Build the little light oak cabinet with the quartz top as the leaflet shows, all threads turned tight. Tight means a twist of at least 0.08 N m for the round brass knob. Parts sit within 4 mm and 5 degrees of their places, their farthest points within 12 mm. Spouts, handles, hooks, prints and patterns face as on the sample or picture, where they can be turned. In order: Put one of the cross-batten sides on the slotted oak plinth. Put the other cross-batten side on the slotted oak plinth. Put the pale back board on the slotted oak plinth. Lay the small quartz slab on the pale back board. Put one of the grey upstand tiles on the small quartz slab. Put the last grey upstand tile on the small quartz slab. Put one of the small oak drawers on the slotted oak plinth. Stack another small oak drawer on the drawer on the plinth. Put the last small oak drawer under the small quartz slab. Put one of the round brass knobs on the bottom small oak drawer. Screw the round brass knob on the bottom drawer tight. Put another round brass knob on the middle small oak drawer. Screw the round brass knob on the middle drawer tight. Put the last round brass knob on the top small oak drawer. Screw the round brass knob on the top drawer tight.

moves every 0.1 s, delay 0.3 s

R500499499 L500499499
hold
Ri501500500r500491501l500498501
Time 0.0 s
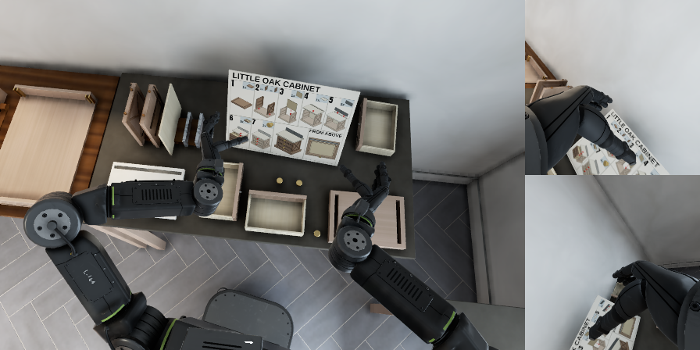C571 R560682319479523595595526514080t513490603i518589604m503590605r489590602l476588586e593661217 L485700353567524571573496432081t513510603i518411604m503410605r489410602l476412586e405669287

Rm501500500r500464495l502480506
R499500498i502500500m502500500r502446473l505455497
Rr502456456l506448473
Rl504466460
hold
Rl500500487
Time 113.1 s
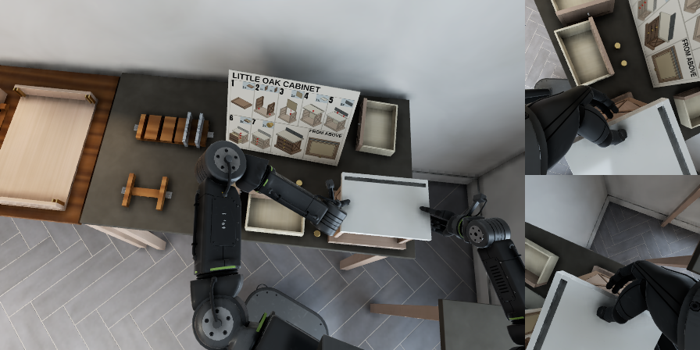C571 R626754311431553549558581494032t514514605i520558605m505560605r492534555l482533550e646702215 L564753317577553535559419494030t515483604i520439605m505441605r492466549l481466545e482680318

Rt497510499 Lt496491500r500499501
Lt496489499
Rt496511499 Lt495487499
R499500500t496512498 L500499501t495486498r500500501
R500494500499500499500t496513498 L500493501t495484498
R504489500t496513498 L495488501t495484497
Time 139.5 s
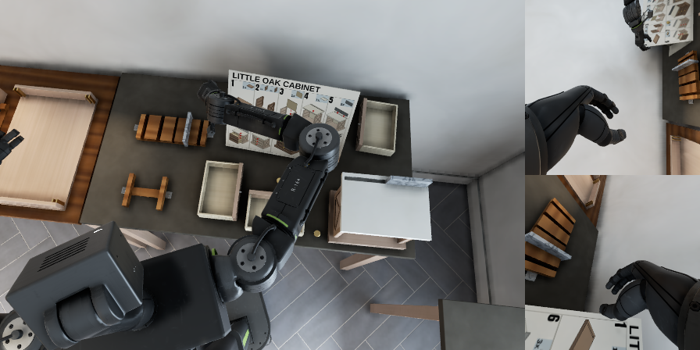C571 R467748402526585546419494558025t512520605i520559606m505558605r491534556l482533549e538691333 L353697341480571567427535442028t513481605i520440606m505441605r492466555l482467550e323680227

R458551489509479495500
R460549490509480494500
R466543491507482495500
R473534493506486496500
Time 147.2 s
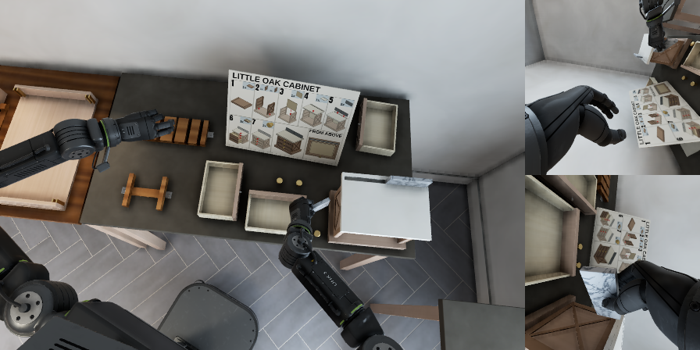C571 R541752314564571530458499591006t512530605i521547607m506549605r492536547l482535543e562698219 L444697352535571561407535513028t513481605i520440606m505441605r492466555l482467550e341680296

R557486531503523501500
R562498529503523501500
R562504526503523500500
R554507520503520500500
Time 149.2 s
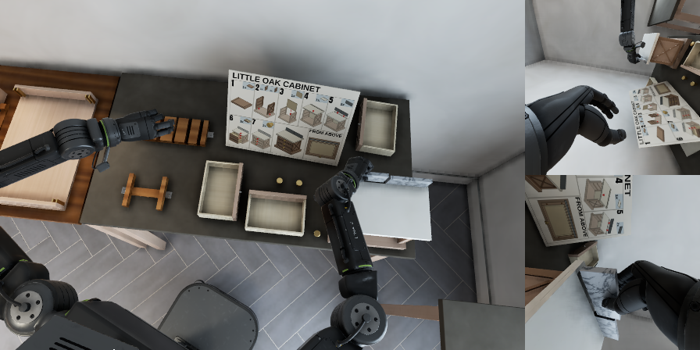C571 R580740335570572498511493599006t513530605i521547607m506549605r492536547l482535543e553695239 L444697353535571561407535513028t513481605i520440606m505441605r492466555l482467550e341680296

hold
hold
hold
R500501498
R499504498500501501500
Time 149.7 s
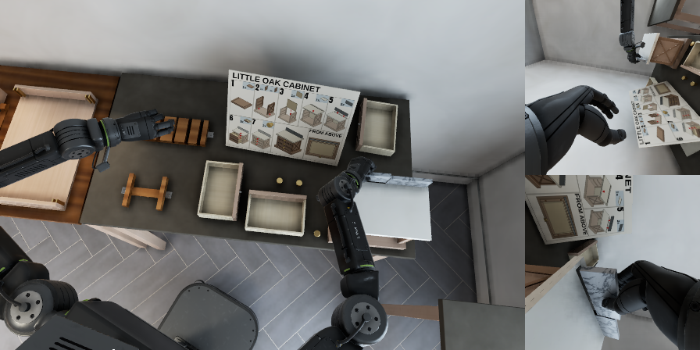C571 R582740335570572498511493599006t513530605i521547607m506549605r492536547l482535543e553694239 L444697353535571561407535513028t513481605i520440606m505441605r492466555l482467550e341680296

R499506498
R499506498
R500504498
hold
hold
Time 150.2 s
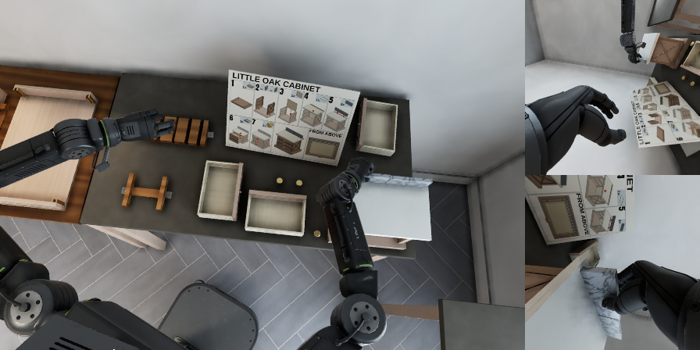C571 R581742335569572497512493599006t513530605i521547607m506549605r492536547l482535543e553695239 L444697353535571561407535513028t513481605i520440606m505441605r492466555l482467550e341680296

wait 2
Rt502516494i497490496m499493496
Rt501506499i499497499m500498499
Rt500499500i500501500m500501500
Rt500499500i500501500m500501500
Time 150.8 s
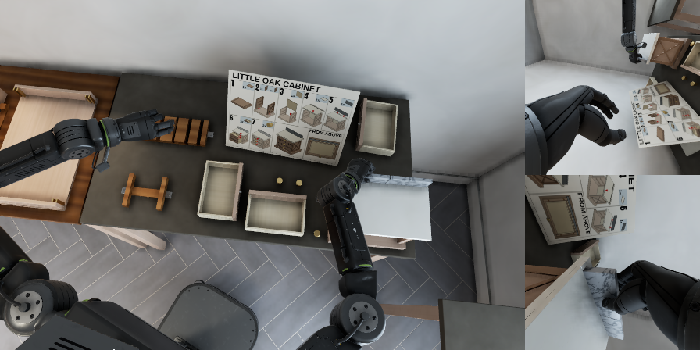C571 R581743335569572497512493599006t512530605i521547607m506549605r492536547l482535543e552695239 L444697353535571561407535513028t513481605i520440606m505441605r492466555l482467550e341680296

Rt500498500i500502500m500502500
Rt500498500i500502500m500502500
Rt501495499i500506499m500505500r500499501l500500501
Rt501492499i499510499m500509500l500500502
Rt500494499i499508499m500506500r500500504l501498504
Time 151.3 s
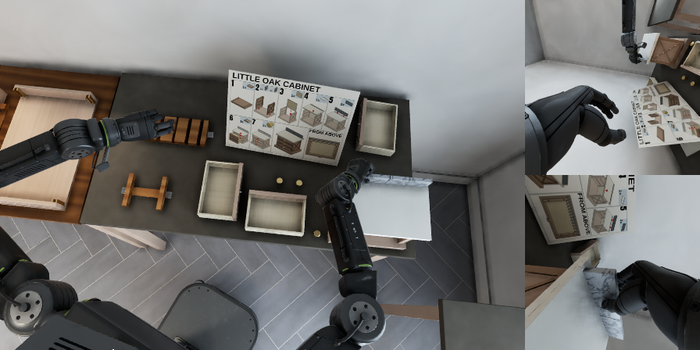C571 R581743335569572497512493599010t512527605i521549607m505550605r492536547l482535543e552695239 L444697353535571561407535513028t513481605i520440606m505441605r492466555l482467550e341680296

Rt500497500r500499503l500499502
Ri500501500r500499506l501498504
Rl500499503
Ri500499500l501499503
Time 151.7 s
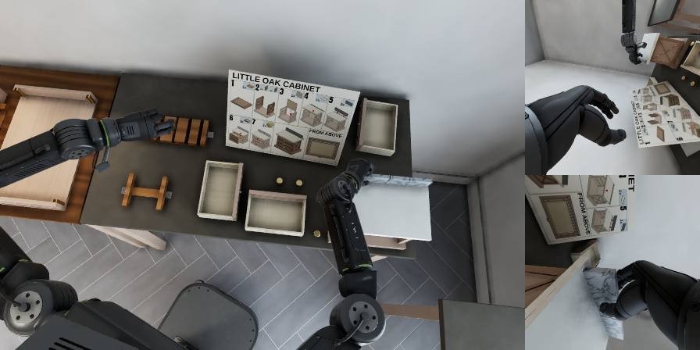C571 R581743335569572497512493599024t513521604i520558606m505558605r492535548l482535545e552695239 L444697353535571561407535513028t513481605i520440606m505441605r492466555l482467550e341680296

Rr500500502
R500497498
R500487498l500500501
R499475498
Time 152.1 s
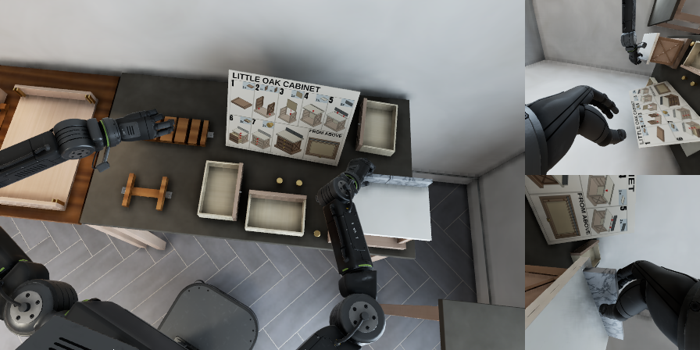C571 R581743335569572497512493599025t513520605i520558606m505558605r492534554l482533549e552695239 L444697353535571561407535513028t513481605i520440606m505441605r492466555l482467550e341680296

R496467498
R493467499
R494477499
R496488499
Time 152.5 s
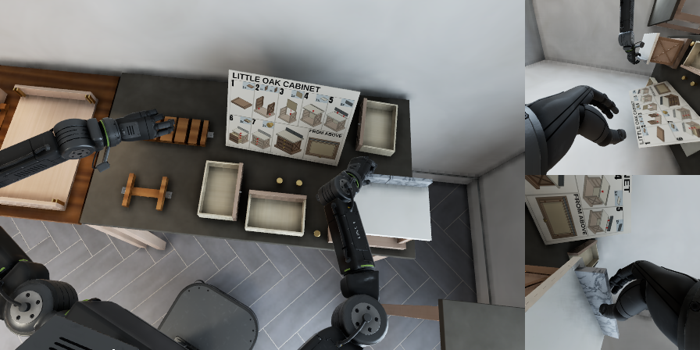C571 R581738335569572497512493599025t513520605i520558606m505558605r492534555l482532550e553694239 L444697353535571561407535513028t513481605i520440606m505441605r492466555l482467550e341680296

hold
hold
hold
R492498492499496501500t500498500i500502500m500502500
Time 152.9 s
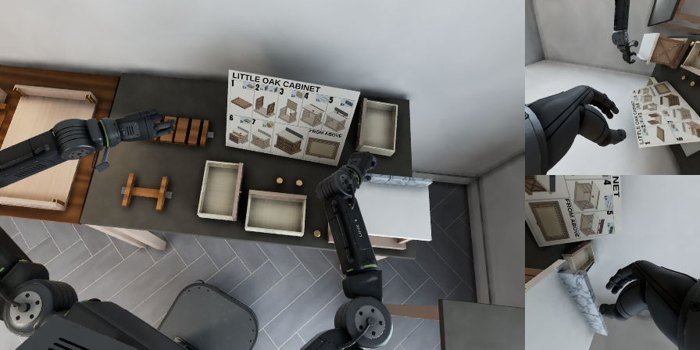C571 R579731335569572497512493599025t513520605i520558606m505558605r492534555l482532550e554690239 L443697353536571561407535513028t513481605i520440606m505441605r492466555l482467550e341680296

R484497485498492503500
R475498476497488505500i500502500m500502500e516494476
R471501469497485507500e519495467
R470506463496482509500e520496461
R471512460495480510500e518500460
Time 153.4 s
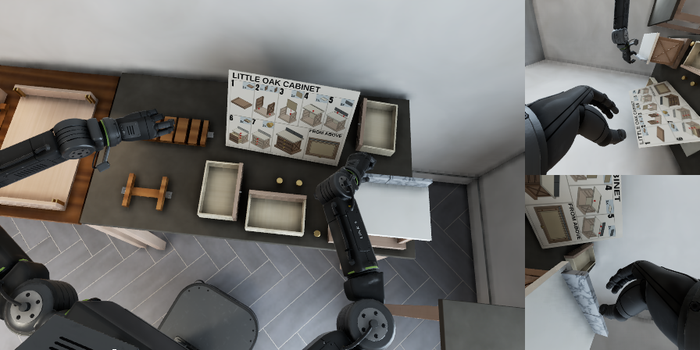C571 R577731334568573499508494600028t512519605i520559606m506560605r492534555l482532550e556690236 L444697353536571561407535513028t513481605i520440606m505441605r492466555l482467550e341680296

R473517457495480510500e516500459
R475520456495480509500
R477522455495480509500
R478523455495480510500
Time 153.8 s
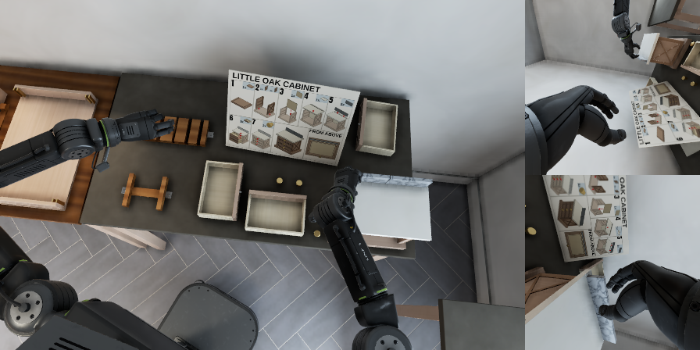C571 R567732323561579509488498599029t512518605i520560606m506560605r492534555l482532550e562688224 L444697352536571561407535513028t513481605i520440606m505441605r492466555l482467550e341680296

R478524453495481510500
R478525452495481510500
R478524452495480510500
R479524451495480510500
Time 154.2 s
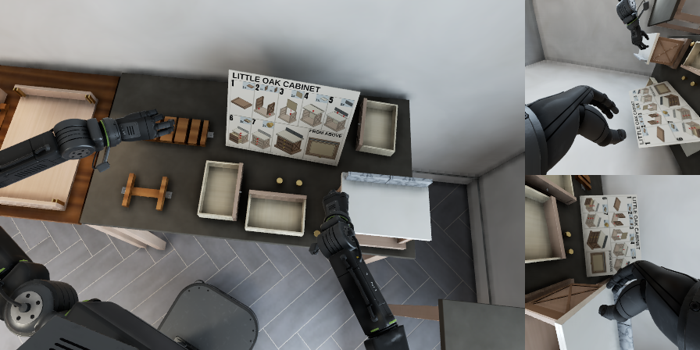C571 R558739309550585517465501594029t512518605i520560606m506560605r492534555l482532550e567689209 L444697352536571561407535513028t513481605i520440606m505441605r492466555l482467550e341680296

R481524451495480510500
R483523452496481509500
R487520459496484508500
R491517467497488506500
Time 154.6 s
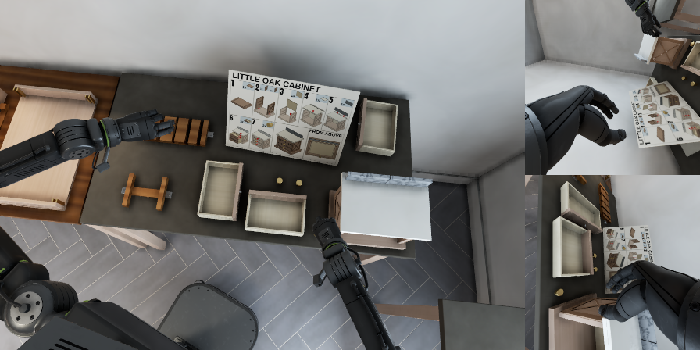C571 R550748293535591522444501583029t512518605i520560606m506561605r492534555l482532550e568689195 L444697352536571561407535513028t513481605i520440606m505441605r492466555l482467550e341680296

R495511480498493504500
hold
R499501496
hold
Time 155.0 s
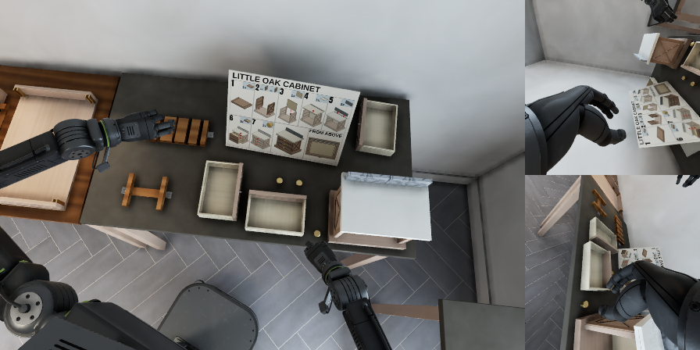C571 R545755280523594524430499572029t512518605i520560606m506561605r492534555l482533550e567689185 L444697352536571561407535513028t513481605i520440606m505441605r492466555l482467550e341680296

hold
hold
B501498504
B502494511
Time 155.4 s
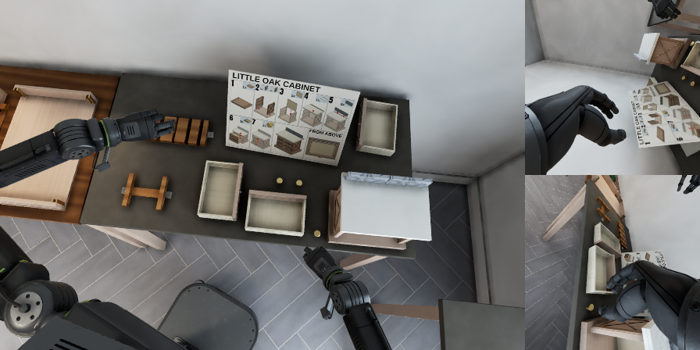C571 R544757276520595524427498569029t512518605i520560606m506561605r492534555l482532550e567689183 L444697353535571561407535513028t513481605i520440606m505441605r492466555l482467550e341680296

B503489520
B504484528
B506480536
B508476543
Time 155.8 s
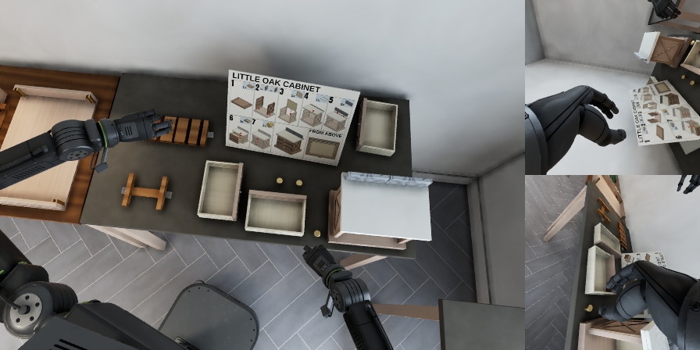C571 R544756278519595524426498567029t512518605i520560606m506561605r492534555l482532550e568689185 L442697352534571561407535511028t513481605i520440606m505441605r492466555l482467550e341680295

B510472550
B511468557
B512465564
B513462569
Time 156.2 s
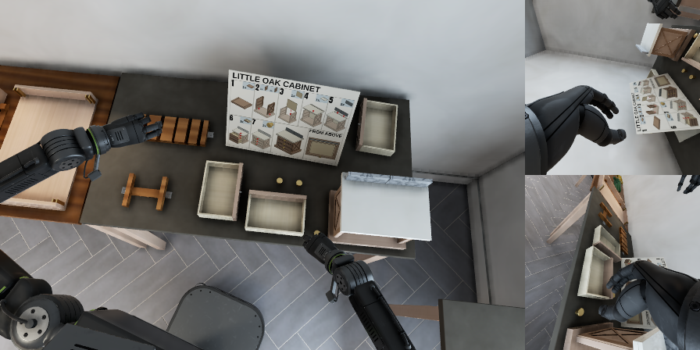C571 R545756287517595526419498559029t512518605i520560606m506561605r492534555l482532550e578689196 L435697350528571565406535501028t513481605i520440606m505441605r492466555l482467550e341680284

B514459574
B515457578
B516455582
B517454585
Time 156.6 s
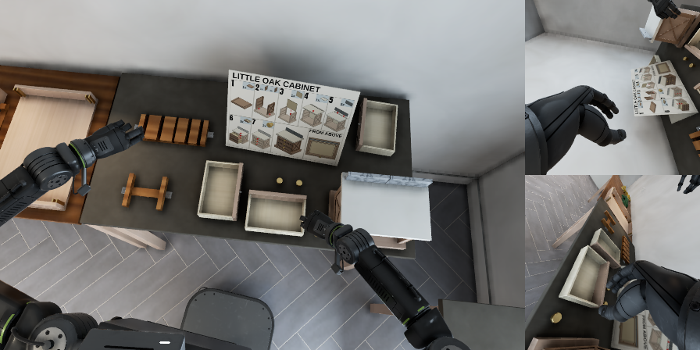C571 R543757304512595528410498543029t512518605i520560606m506561605r492534555l482532550e592689219 L424697345515571569408535484028t513481605i520440606m505441605r492466555l482467550e343680263

B518453587
B518452588
B518452588
R500500499 B517452587
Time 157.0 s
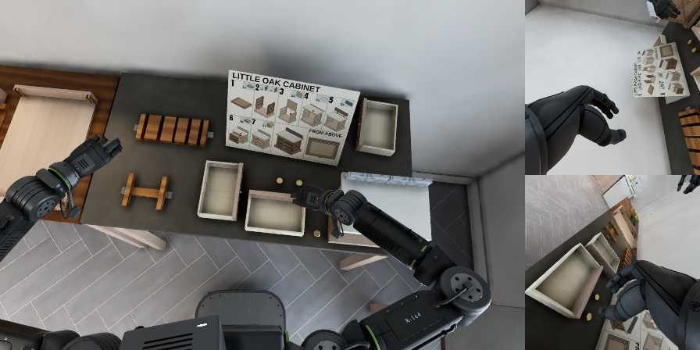C571 R537757323505595530402498520029t512518605i520560606m506561605r492534555l482532550e604689251 L411696335498571570414535462028t513481605i520440606m505441605r492466555l482467550e352680237

B517453586
B517454584
B516455582
B515457578
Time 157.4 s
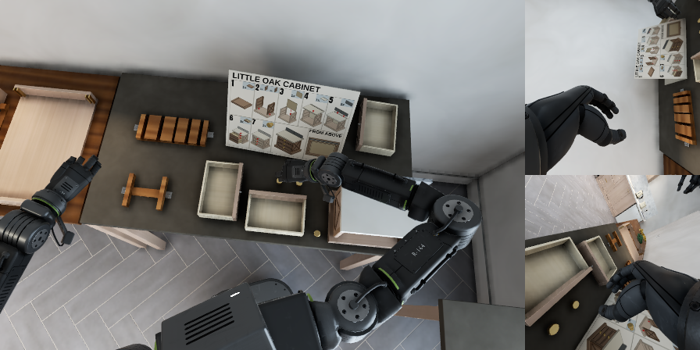C571 R525757342497595531400498495029t512518605i520560606m506561605r492534555l482532550e608689289 L401697323481571568426535442028t513481605i520440606m505441605r492466555l482467550e367680213

B514460574
B514463569
B512465563
B511468557
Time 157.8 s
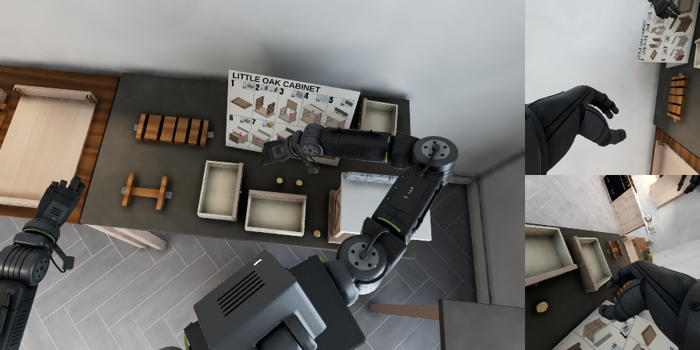C571 R511757356490595529404498473029t512518605i520560606m506561605r492534555l482532550e603689324 L394697309466571562442535427028t513481605i520440606m505441605r492466555l482467550e387680193

B509472550
B508477543
B506481535
B504485528
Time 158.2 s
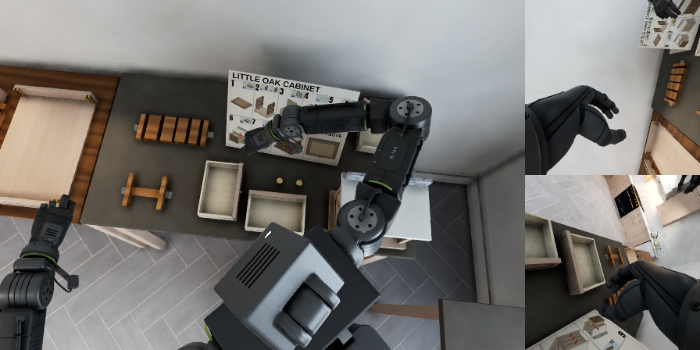C571 R498757365485595527410498456029t512518605i520560606m506561605r492534555l482532550e594689350 L391697297456571555455535418028t513481605i520440606m505441605r492466555l482467550e405680182

B503489519
B502494511
hold
hold
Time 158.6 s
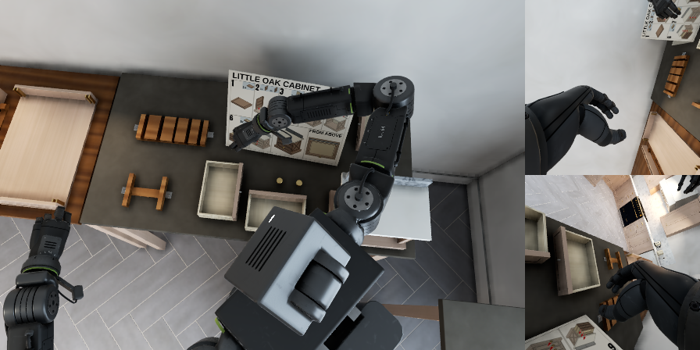C571 R490757368482595525415498448029t512518605i520560606m506561605r492534555l482532550e586689364 L390697291451571550463535414028t513481605i520440606m505441605r492466555l482467550e417680177

hold
hold
hold
hold
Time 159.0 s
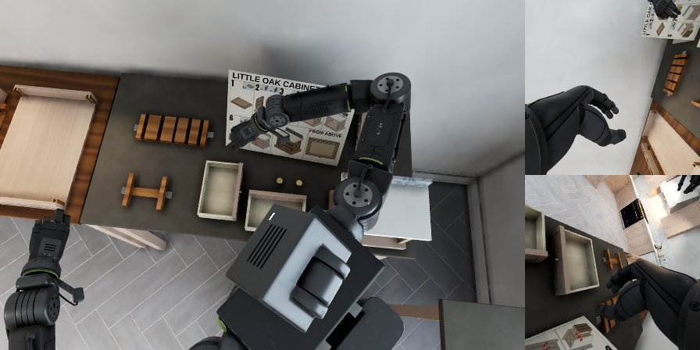C571 R489757368482595525415498447029t512518605i520560606m506561605r492534555l482532550e585689367 L390697290450571549464535413028t513481605i520440606m505441605r492466555l482467550e419680176

R505503496498497500500
R509506491497493499500
R515512486494488499500
R519515482492484498500
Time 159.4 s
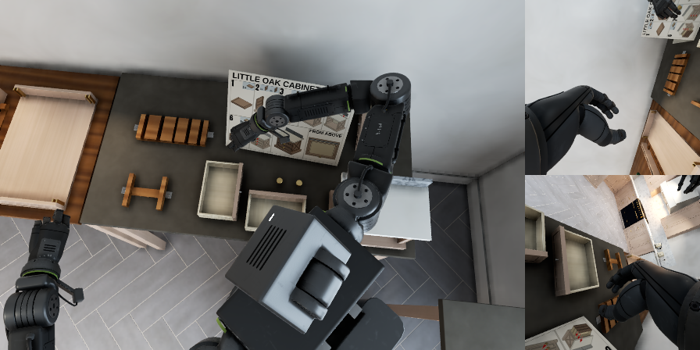C571 R489757368482595525415498447029t512518605i520560606m506561605r492534555l482533550e585689367 L390697290450571549464535413028t513481605i520440606m505441605r492466555l482467550e419680176

R522517480491481499500
R523517479490480499500
R523518478490480499500
R522519478490480498500
